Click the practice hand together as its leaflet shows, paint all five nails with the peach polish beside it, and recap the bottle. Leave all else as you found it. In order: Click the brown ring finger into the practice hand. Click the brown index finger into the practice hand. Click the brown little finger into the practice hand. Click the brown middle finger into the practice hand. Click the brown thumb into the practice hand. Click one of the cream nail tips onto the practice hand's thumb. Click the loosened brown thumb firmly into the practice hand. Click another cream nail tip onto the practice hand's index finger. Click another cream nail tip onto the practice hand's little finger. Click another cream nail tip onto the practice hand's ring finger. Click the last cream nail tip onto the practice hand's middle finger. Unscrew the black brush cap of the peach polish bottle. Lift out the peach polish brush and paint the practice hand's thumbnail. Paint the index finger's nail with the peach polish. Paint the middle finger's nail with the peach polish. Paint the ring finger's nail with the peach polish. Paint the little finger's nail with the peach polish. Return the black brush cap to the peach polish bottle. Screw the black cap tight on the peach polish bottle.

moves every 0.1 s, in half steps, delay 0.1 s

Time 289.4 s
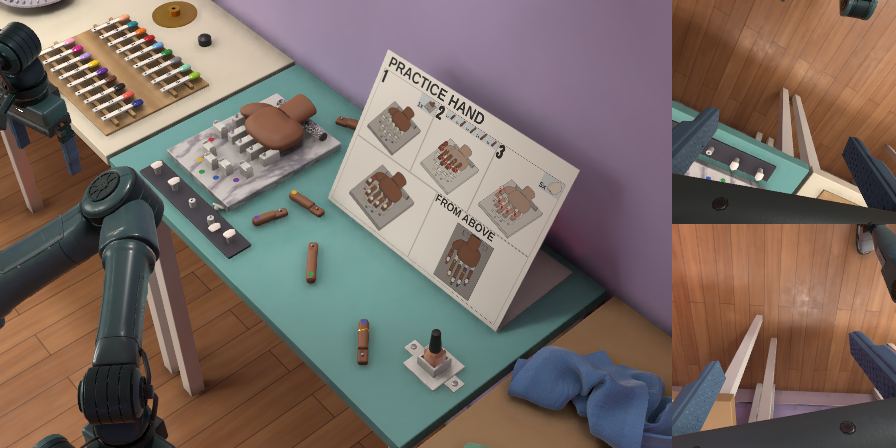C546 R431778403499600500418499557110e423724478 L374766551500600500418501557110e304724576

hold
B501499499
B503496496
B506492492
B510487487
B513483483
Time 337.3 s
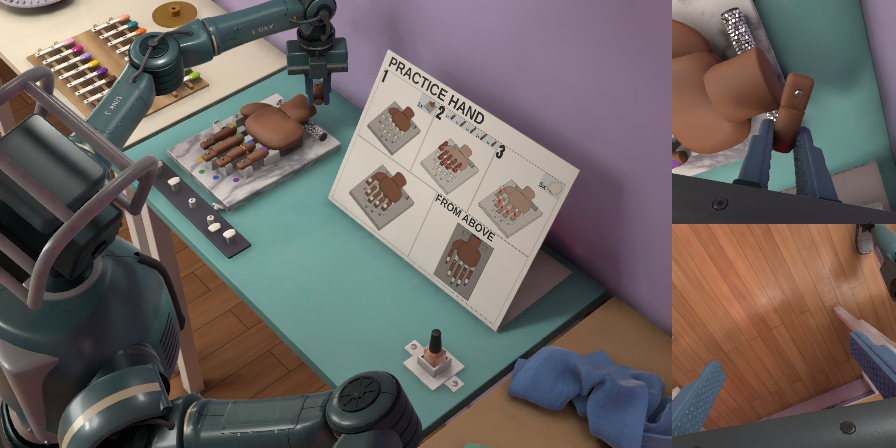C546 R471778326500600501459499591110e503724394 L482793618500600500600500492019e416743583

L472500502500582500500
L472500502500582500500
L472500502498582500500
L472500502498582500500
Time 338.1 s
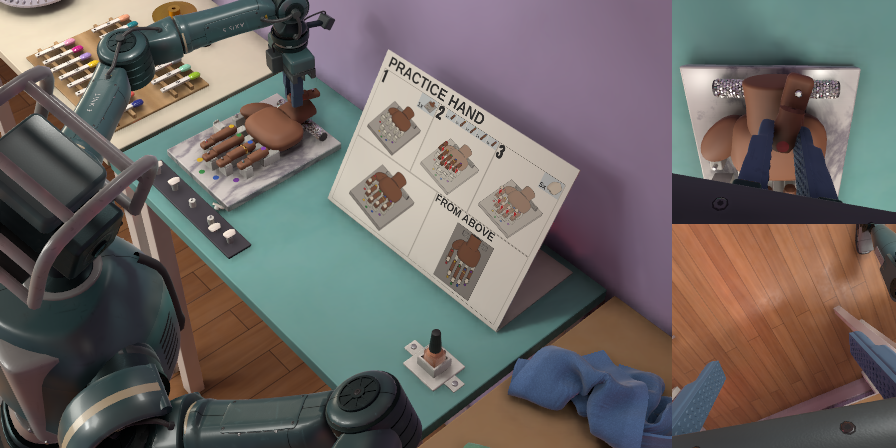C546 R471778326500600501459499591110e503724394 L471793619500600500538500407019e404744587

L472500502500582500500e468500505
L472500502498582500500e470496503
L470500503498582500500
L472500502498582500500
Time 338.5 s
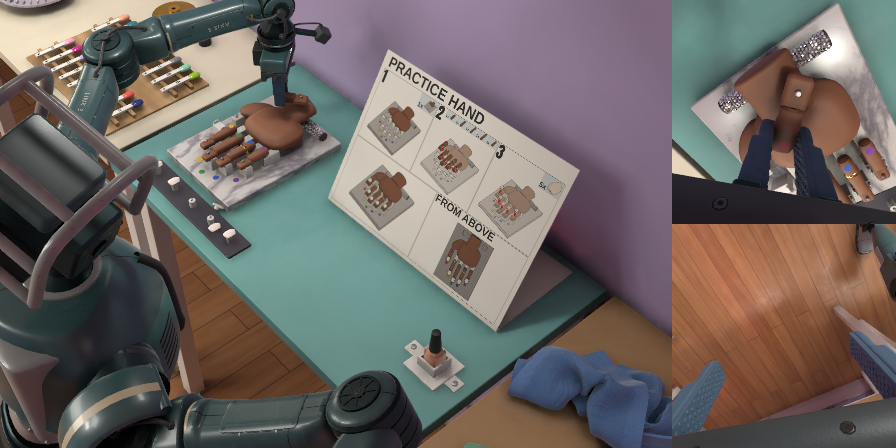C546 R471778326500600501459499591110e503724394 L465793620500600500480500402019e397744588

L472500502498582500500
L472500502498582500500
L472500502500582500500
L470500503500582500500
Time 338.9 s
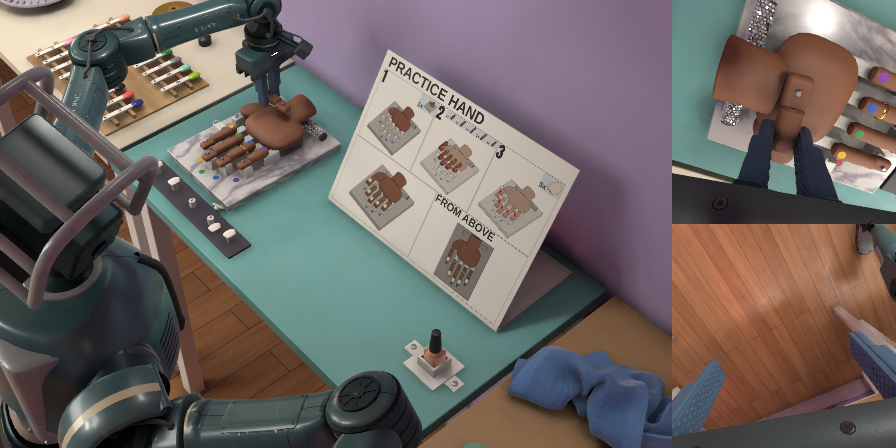C546 R471778326500600501459499591110e503724394 L458793621500600500424500436019e390746589

L470500501498582502500
L472500500498580502500
L472500502498580500500
L470500503498582500500
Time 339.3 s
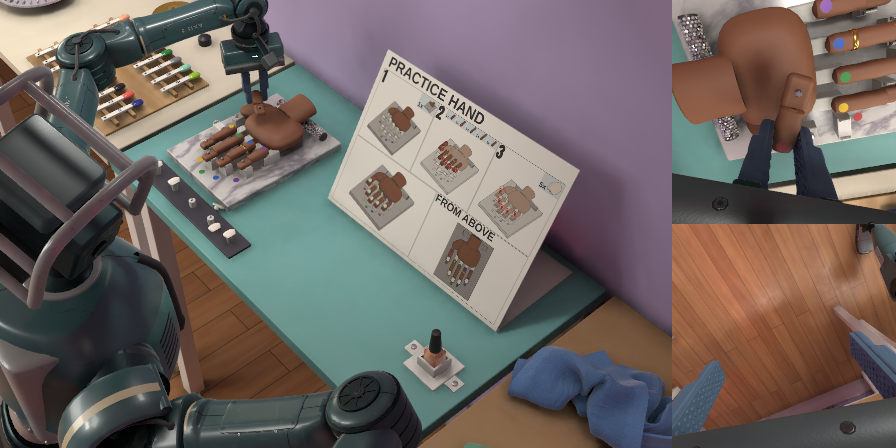C546 R471778326500600501459499591110e503724394 L453793621500600500402500481019e386747589

L470500503498582500500e473500498
L470502503500582500500e469500497
L470506503500580500500
L466514503498576500500
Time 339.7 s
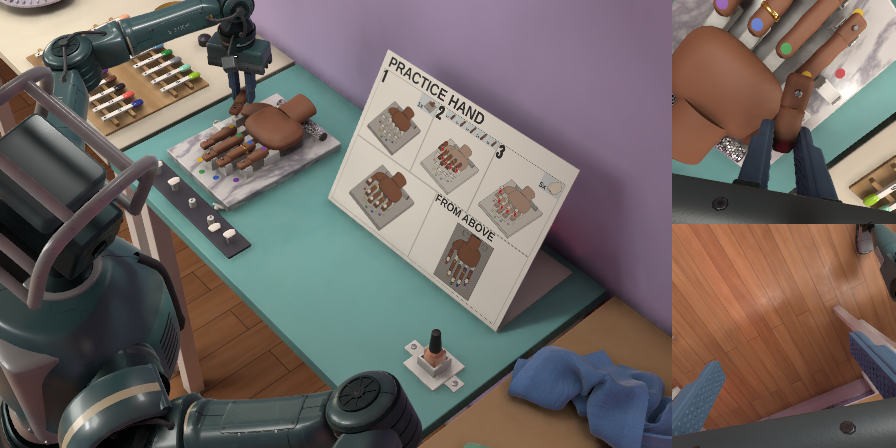C546 R471778326500600501459499591110e503724394 L447793622500600500408500539019e380748589

L470522503498560500500
L478528501500544500500
L488526500500522502500
L496520501500508500500
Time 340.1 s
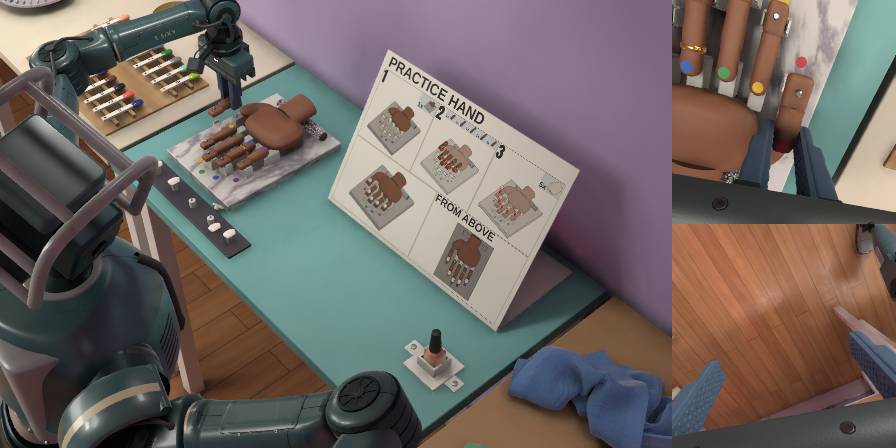C546 R471778326500600501459499591110e503725394 L441798622500600500434500575019e374751588

hold
L500504500500500500500
hold
hold
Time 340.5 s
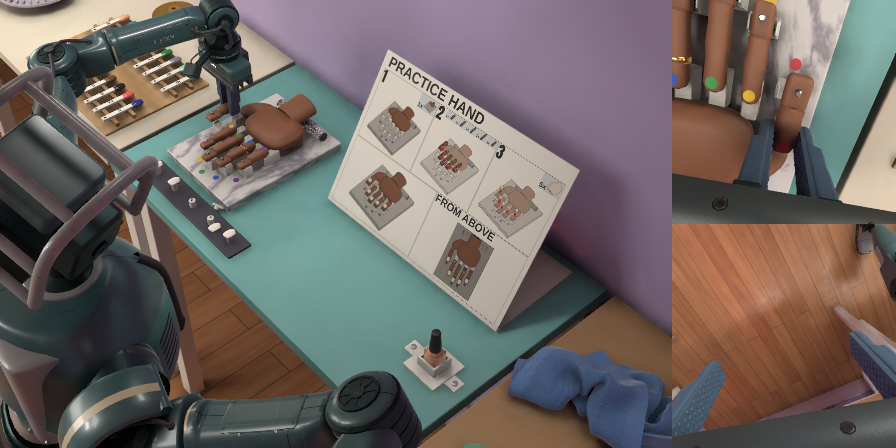C546 R471778326500600501459499591110e503725394 L441800622500600500437500577019e374751588

L502506502
L505512505
L507516507
L507516507
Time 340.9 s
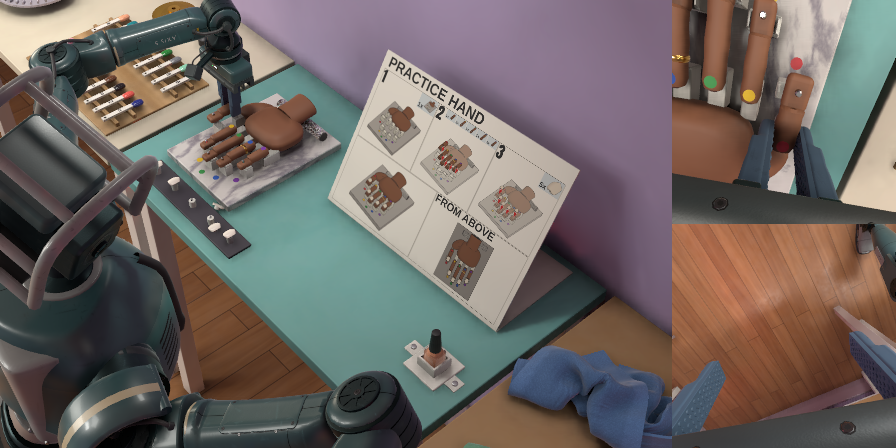C546 R471778326500600501459499591110e503725394 L441802623500600500437500577019e374751588

L505516503
L502516502
L500516500
L500516500
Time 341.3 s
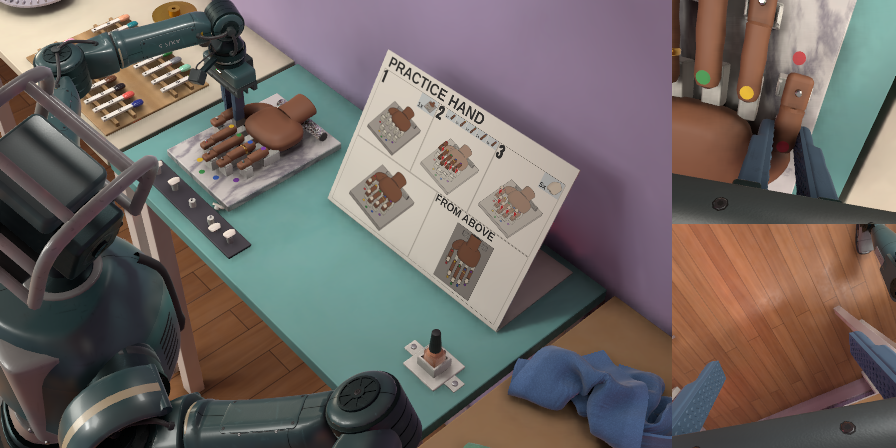C546 R471778326500600501459499591110e503725394 L442805623500600500436500577019e376752589

L500516500500500500500
L498520500
L498526500
L500532500
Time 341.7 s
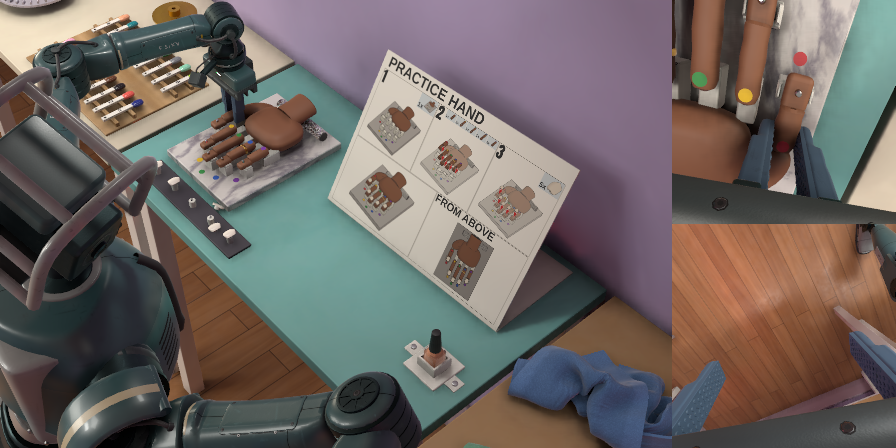C546 R471778325500600501459499591110e503724394 L442806623500600500436500577019e376752589

L500536500
hold
L498520500
L500502500
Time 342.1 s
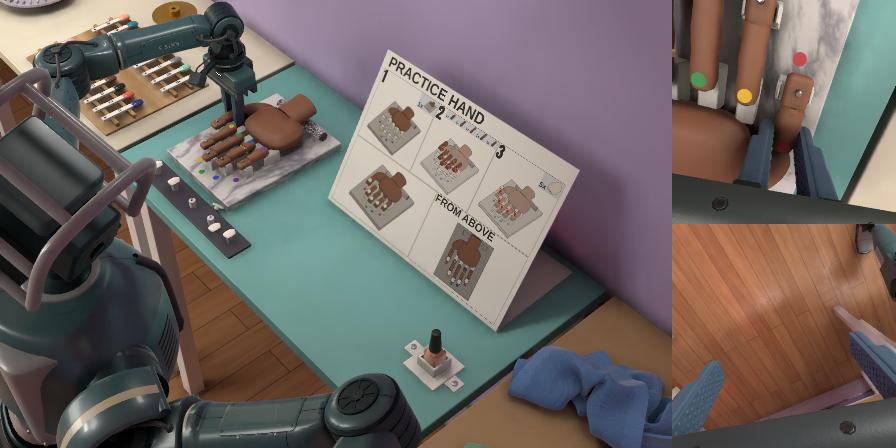C546 R471779325500600501459499591110e503724394 L442806623500600500436500577019e376752589

L500498500
hold
hold
L500498500500500502510
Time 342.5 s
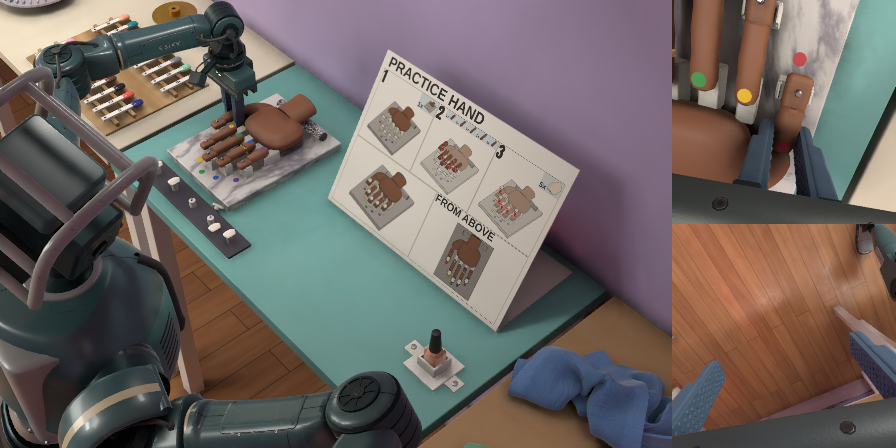C546 R471778326500600501460499591110e503725394 L442806623500600499437501577019e376752589

L500498500500500502506
hold
hold
L500498500
L500480500
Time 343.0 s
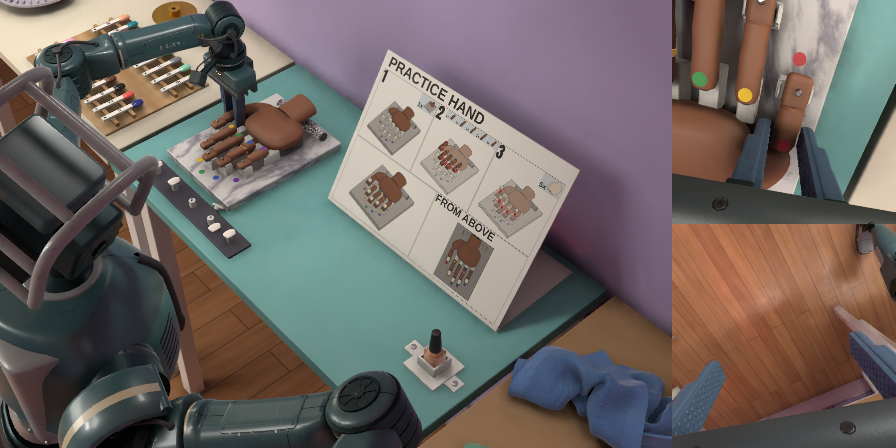C546 R471778326500600501459499591110e503724394 L442806623499600499437500577025e376752589

L497464496
L476464479
L451474459
L426486441
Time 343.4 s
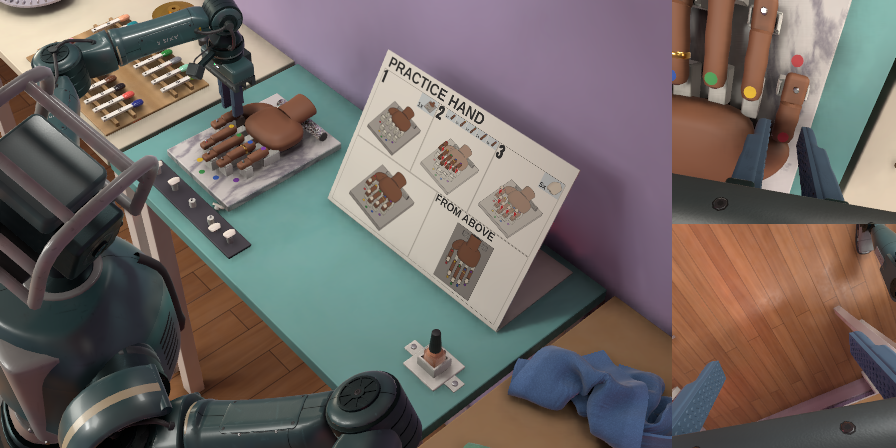C546 R471778326500600501459499591110e503725394 L440800622499600500437500577025e374752588

L416494430
L409498423500500500500
L409498423
L418498430
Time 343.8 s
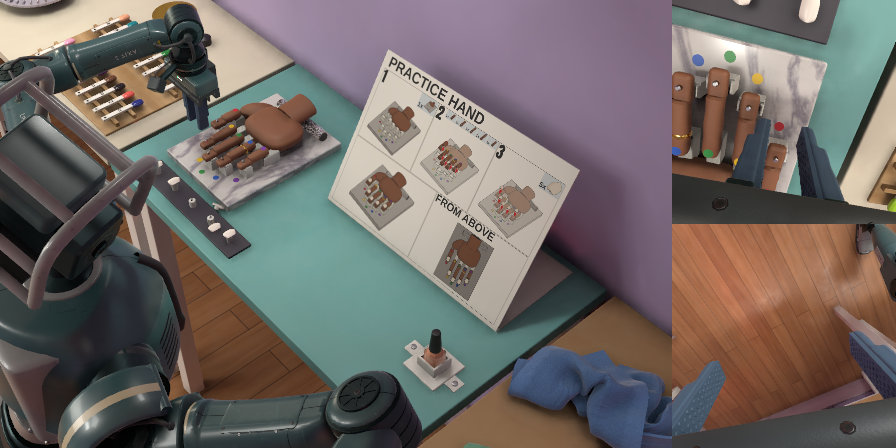C546 R471778326500600500459499591110e503725394 L424798608500600500437499577025e355757583

L430498440e432536454
L446500454498500500500e452522463
L462500468e467508473
L481500483e479498485
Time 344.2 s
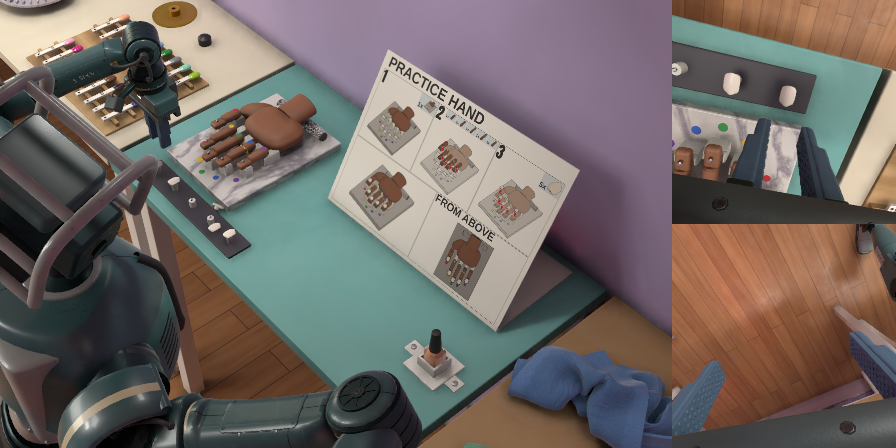C546 R471778326500600500459499591110e503724394 L409798596500600501437500577025e340763573

hold
L500502500
hold
L500504500
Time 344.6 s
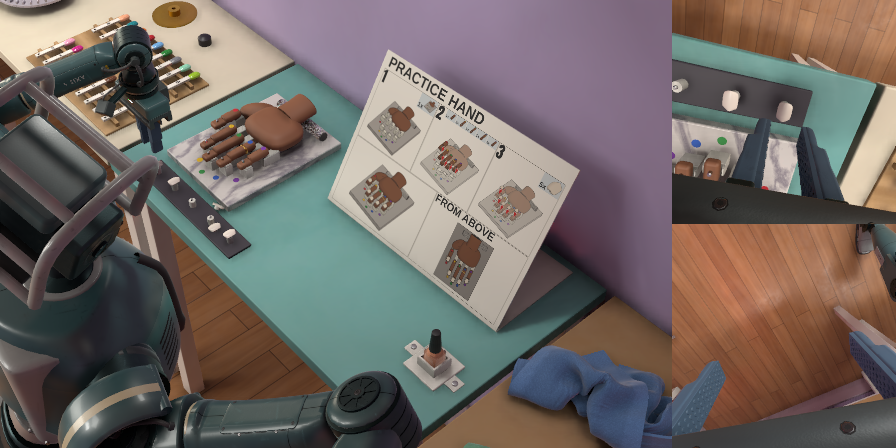C546 R471778326500600501459499591110e503725394 L406798594500600500437500577025e338763572

L500522500
L498542500
L498552500500498500500
L500550500
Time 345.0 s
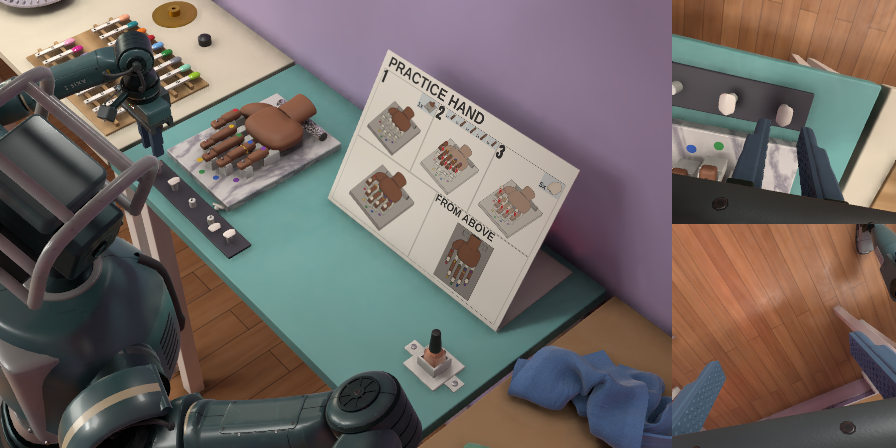C546 R471778326500600501459499591110e503725394 L406802594500600500437500577025e337763571

L500538500
L500524498
L500510500
L500504500
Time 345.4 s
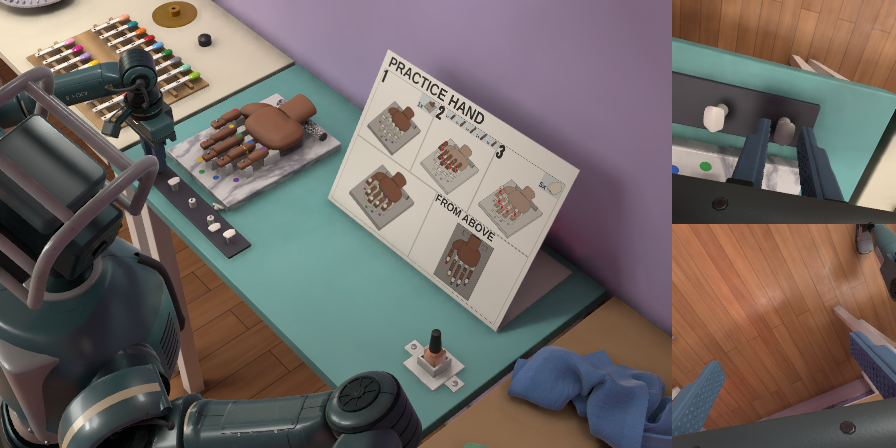C546 R471778326500600501459499591110e503725394 L406811594500600500436500577025e336763570

hold
L500500500500500500483
L500500500
hold
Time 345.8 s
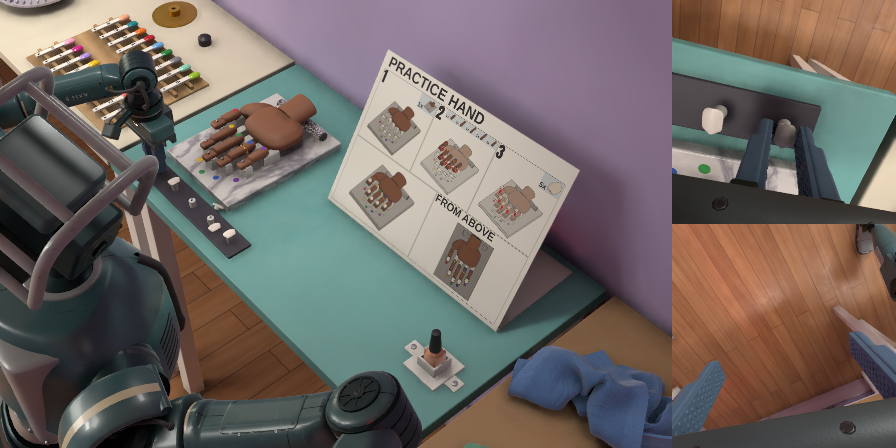C546 R471778326500600501459499591110e503725394 L406811594500600500436500577017e335763570

hold
hold
hold
L500482500
L502464502e507506505
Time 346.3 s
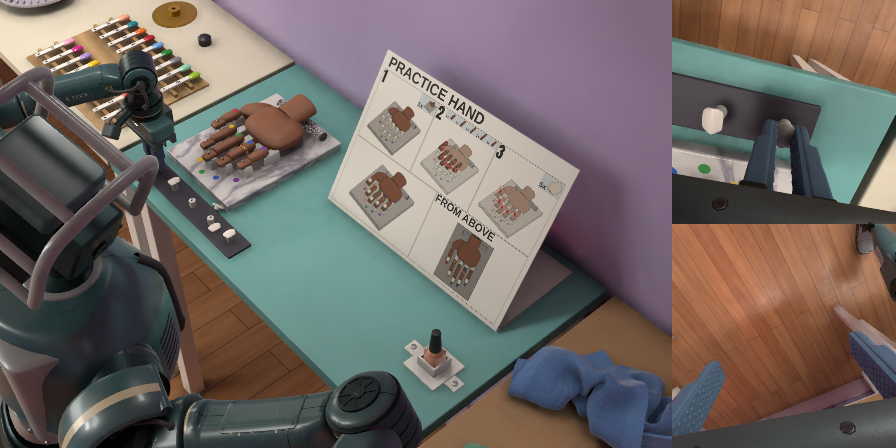C546 R471778326500600501459499591110e503725394 L406810594500600500436500577014e336762570

L511446508
L524438521
L540432534
L556436546
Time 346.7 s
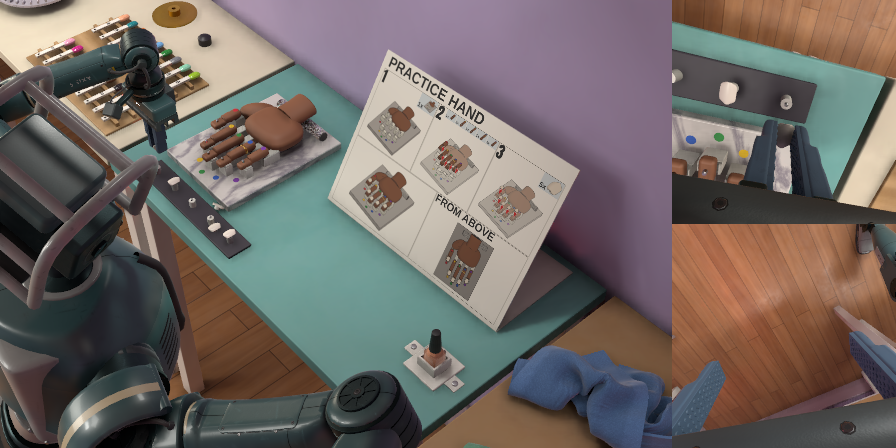C546 R471778326500600501459499591110e503724394 L409799597500600500436500577014e339762573

L570456558
L577478565
L577496565
L570508560
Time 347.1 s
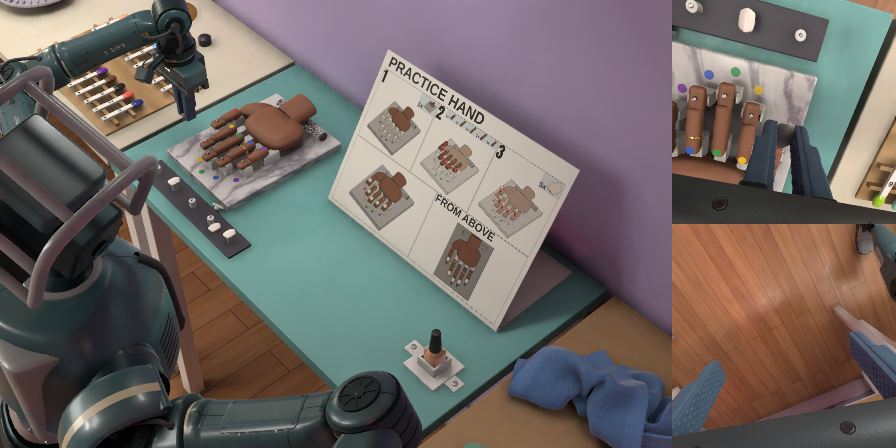C546 R471778326500600501459499591110e503724394 L424791609499600499436500577014e354756583

L554522544
L533532529
L514530514
L505520505
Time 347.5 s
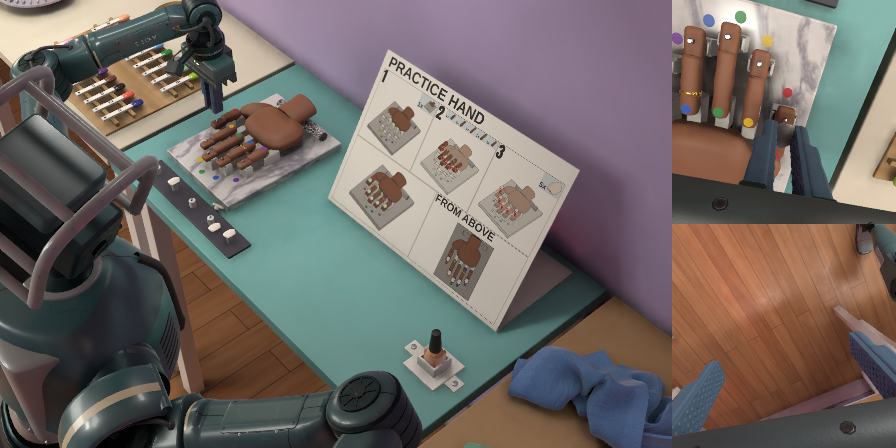C546 R471778326500600501459499591110e503724394 L434795617500600500436500577014e366754587

L500510500
hold
hold
L500500500
L500502500500502500500
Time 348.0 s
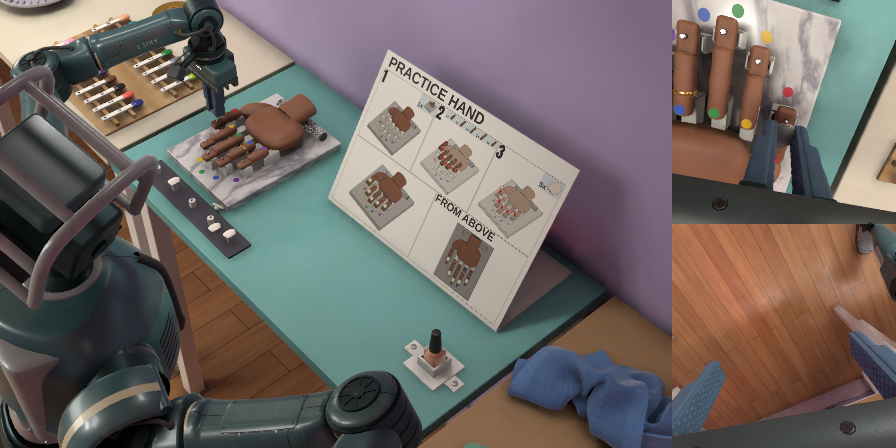C546 R471778326500600501459499591110e503724394 L434797617500600500436500577014e366754587

L500512500
L498522502
L498522502
L500518500
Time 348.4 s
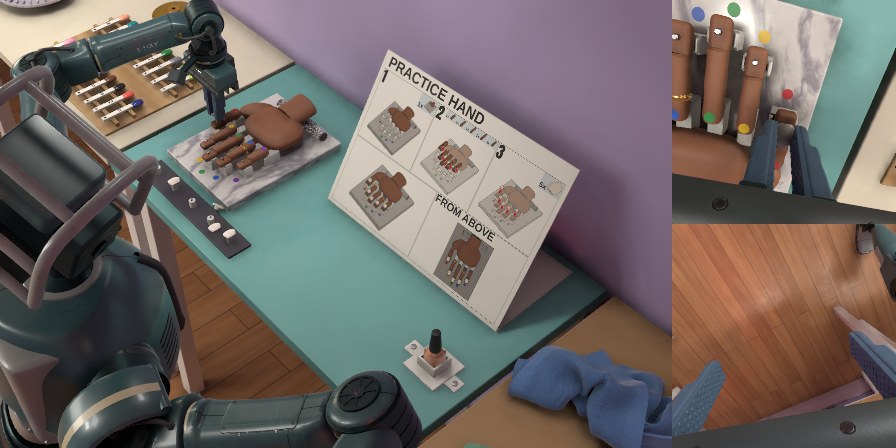C546 R471778326500600501459499591110e503724394 L434800617500600500437500577014e366754587

L500516500
L500516500
L500520500
L500522500
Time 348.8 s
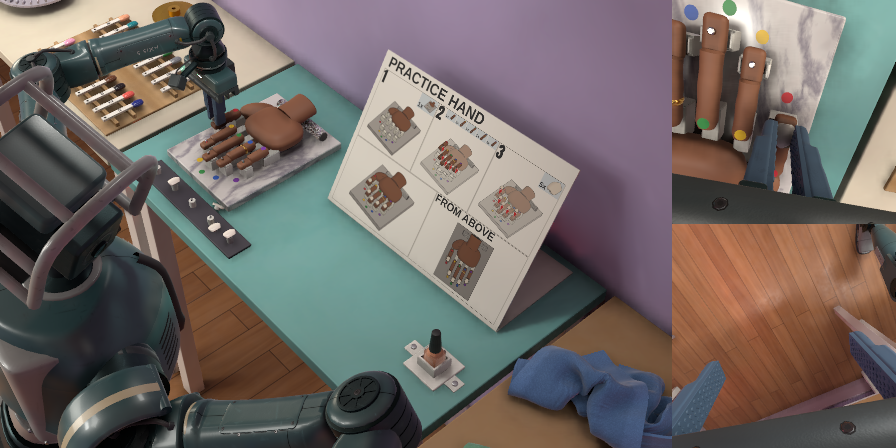C546 R471778326500600501459499591110e503724394 L434803617500600501437500577014e366755587

L500526500
hold
L500514500
L500502500
L502498500
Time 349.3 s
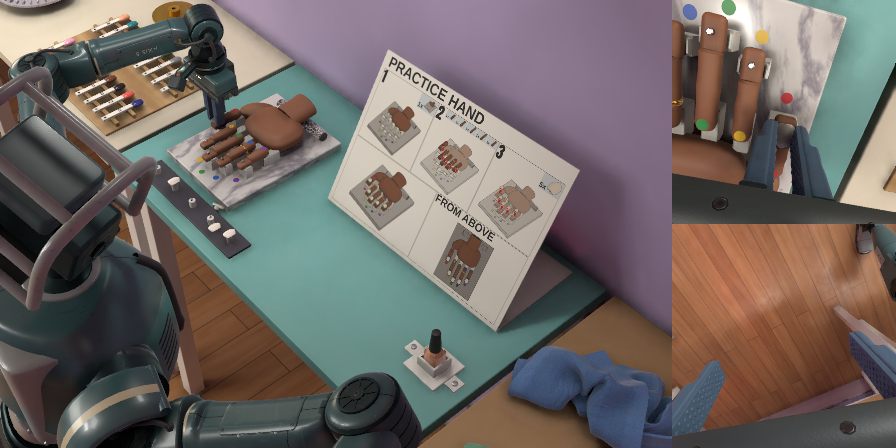C546 R471779325500600501459499591110e503724394 L434803617500600501437499577014e366755587

hold
hold
hold
L500482500
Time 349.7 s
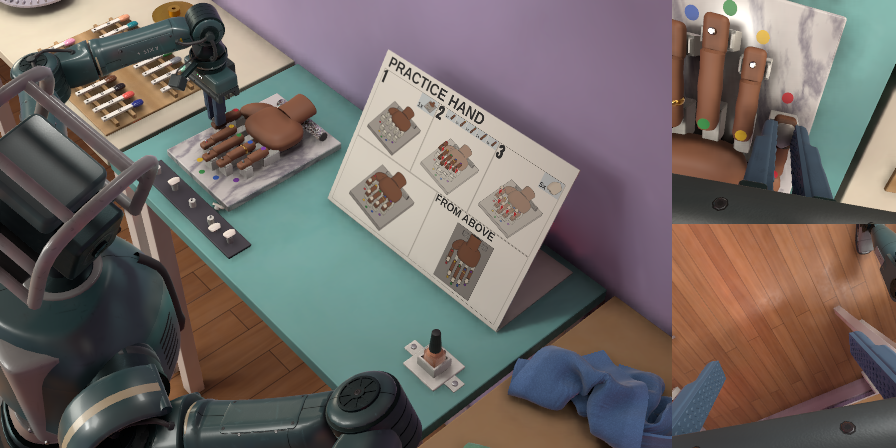C546 R471778326500600501460499591110e503724394 L434803617500600500437500577014e366755587

L499464504
L487454520
L472460539
L458492555
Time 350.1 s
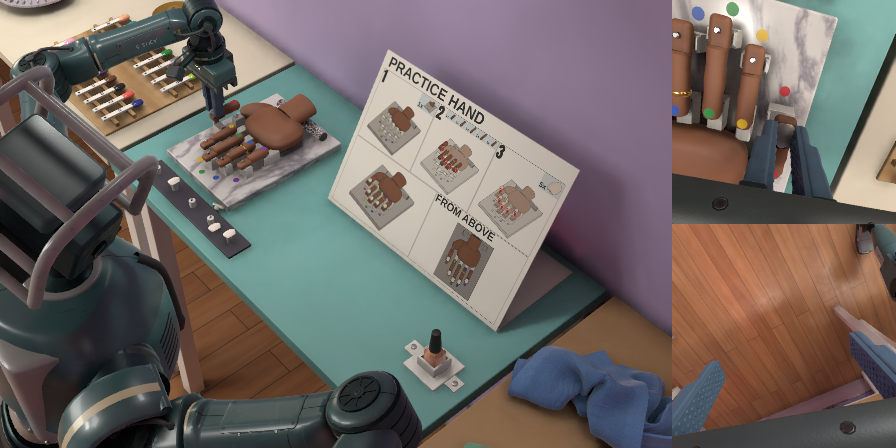C546 R471778326500600501459499591110e503724394 L433797619500600500437500577014e366754587

L455530562
L463558548
L481546523502498500500
L495520505
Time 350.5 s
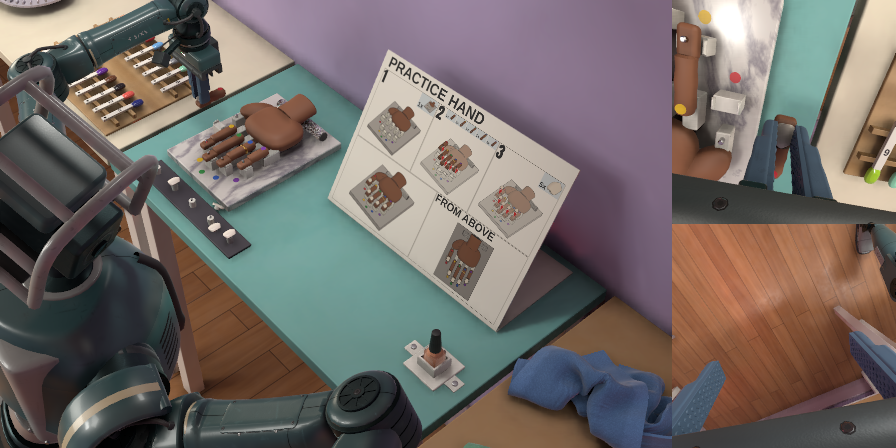C546 R471778326500600501459499591110e503724394 L425800630500600500437500577014e365755586

hold
hold
hold
L509480491498498500500
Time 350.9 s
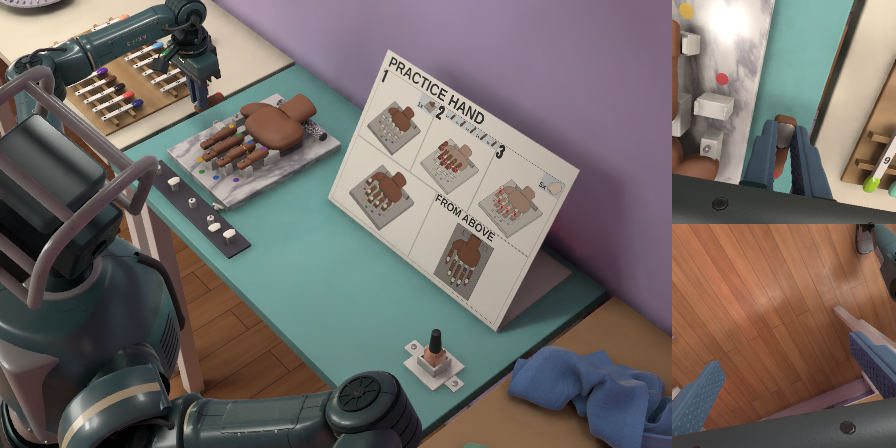C546 R471778326500600501459499591110e503724394 L424803631500600501436500577014e364755586

L519464477498494502500
L534470456
L541490443500498500500
L540500445
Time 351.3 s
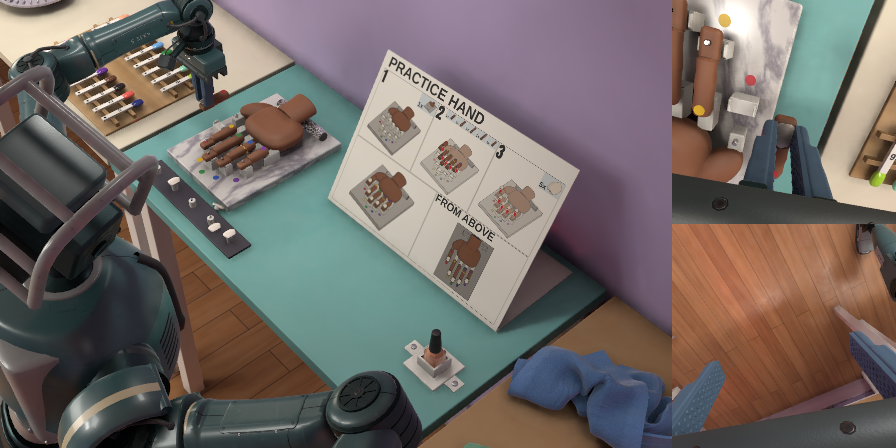C546 R471778326500600501459499591110e503724394 L429798624499600500434499575014e365755587

L530502459
L517500477
hold
hold
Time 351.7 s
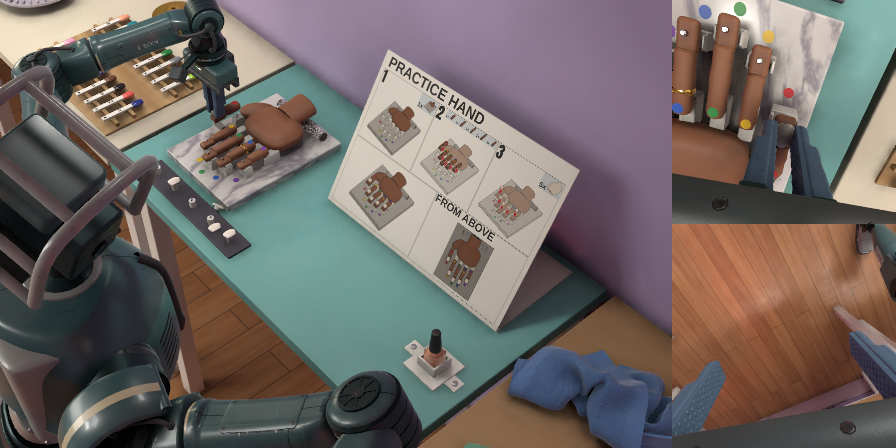C546 R471778326500600501459499591110e503724394 L434798617500600500434500575014e367755587

hold
L498510500
L498518500
L498520500
L500516500
